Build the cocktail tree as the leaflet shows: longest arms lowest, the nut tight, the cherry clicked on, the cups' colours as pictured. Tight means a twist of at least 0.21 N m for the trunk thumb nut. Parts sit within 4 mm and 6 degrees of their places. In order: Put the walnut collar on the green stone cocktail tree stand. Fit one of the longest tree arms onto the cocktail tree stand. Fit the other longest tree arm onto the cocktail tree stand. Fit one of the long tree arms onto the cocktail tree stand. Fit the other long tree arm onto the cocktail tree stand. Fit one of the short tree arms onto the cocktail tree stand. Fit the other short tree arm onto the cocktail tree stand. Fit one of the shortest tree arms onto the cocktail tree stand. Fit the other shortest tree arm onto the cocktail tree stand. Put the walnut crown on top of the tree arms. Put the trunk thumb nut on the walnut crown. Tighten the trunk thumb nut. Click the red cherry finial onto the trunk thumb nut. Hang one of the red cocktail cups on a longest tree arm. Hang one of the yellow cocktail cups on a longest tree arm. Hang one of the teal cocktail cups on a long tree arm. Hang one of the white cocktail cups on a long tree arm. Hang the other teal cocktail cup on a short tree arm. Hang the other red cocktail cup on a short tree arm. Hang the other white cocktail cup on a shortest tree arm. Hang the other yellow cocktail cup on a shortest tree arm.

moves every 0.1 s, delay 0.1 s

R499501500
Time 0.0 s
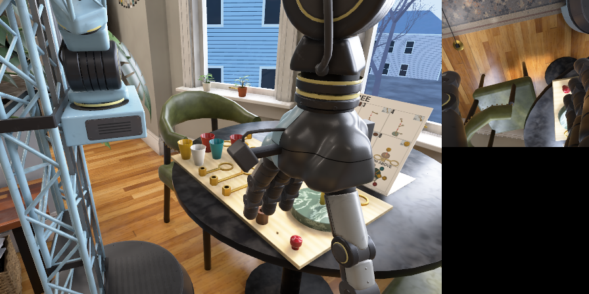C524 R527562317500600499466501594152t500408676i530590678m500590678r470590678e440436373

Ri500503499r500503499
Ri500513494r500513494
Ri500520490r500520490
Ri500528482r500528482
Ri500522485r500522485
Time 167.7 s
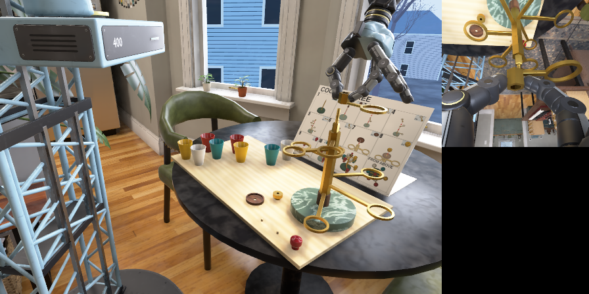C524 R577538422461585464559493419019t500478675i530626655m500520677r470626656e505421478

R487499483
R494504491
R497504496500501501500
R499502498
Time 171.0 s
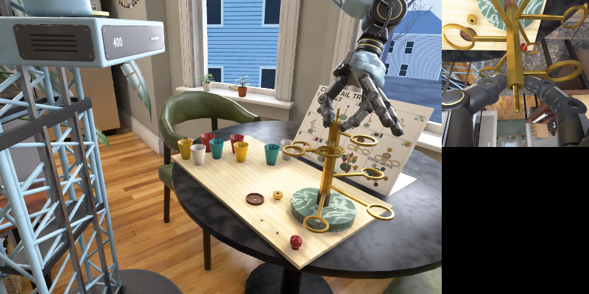C524 R574557417461585465557493418020t500477675i530626655m500520677r470626656e511430478

R499501498t500499500
Rt500497500m500504501
Rt500493500m500508501
Rt500493500i500499501m500510501r500499501
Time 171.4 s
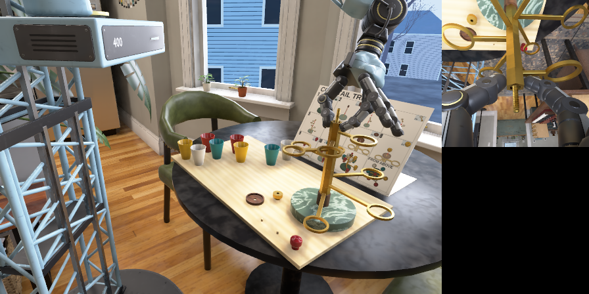C524 R574557417461585465557493418023t500475675i530626655m500521677r470626656e511431477

Rt500495500m500510501
Rm500508501
Ri500499501m500506501
hold
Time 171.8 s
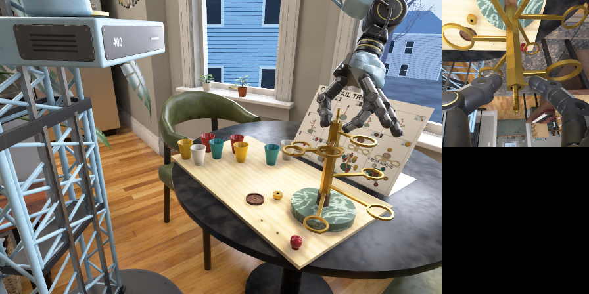C524 R574557417461585465557493418039t500469676i530625656m500531678r470625656e511431477

Rm500502501
Rm500501501
Rm500500501
Rm500499501
Rm500498501
R501497499
R503493501m500498500
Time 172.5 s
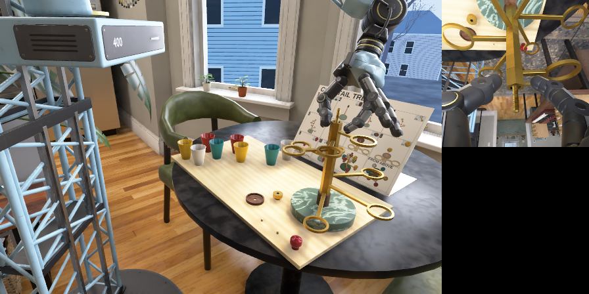C524 R574557417461585465557493418040t500469676i530625657m500532679r470625657e511430478

R509488505m500498499
R514485508m500498499
R514487508
R511491507
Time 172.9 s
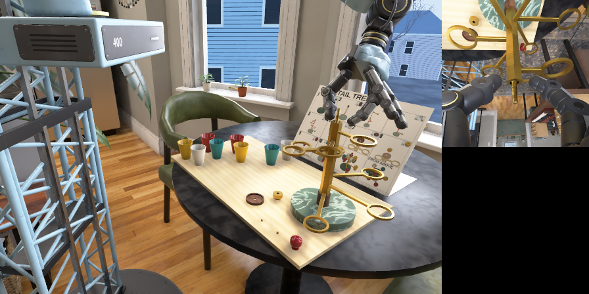C524 R578552420461585465557493418038t500469676i530625657m500530678r470625657e510429477

R506495503
hold
hold
hold
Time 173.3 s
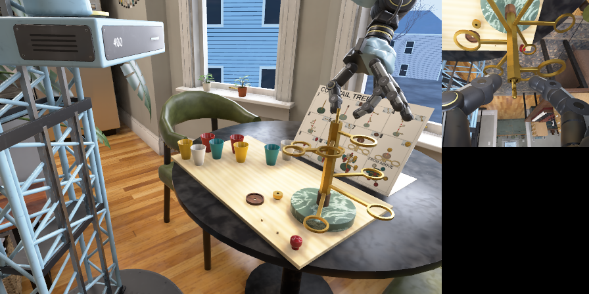C524 R581550422461585465557493418038t500469676i530625657m500529678r470625657e511429476

Rt500497502m500503501
Rt500482506m500517504
Rt500460506m500536504
Rt500446500m500552500
Rt500454495m500541497
